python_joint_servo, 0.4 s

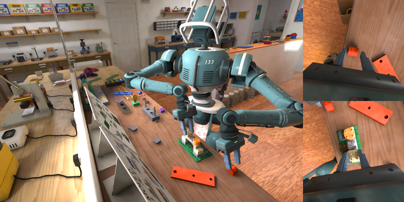R joints 83 18 -92 113 -112 71 39, 381 66 91, 19 33 -92, 86 -51 0, 30. L joints 56 52 -65 114 -126 105 116, 433 284 44, 13 29 -95, 89 -45 -2, 43. Torso joints 434. Base. Camera 983 290 583, -72 -53 -45, -57 82 -6
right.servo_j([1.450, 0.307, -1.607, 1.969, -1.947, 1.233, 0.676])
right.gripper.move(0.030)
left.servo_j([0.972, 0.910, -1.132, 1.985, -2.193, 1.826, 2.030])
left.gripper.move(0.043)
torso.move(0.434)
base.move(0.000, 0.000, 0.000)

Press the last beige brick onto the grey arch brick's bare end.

right.servo_j([1.414, 0.297, -1.637, 1.937, -1.982, 1.207, 0.665])
right.gripper.move(0.000)
left.servo_j([0.951, 0.908, -1.167, 1.948, -2.224, 1.767, 2.023])
torso.move(0.437)
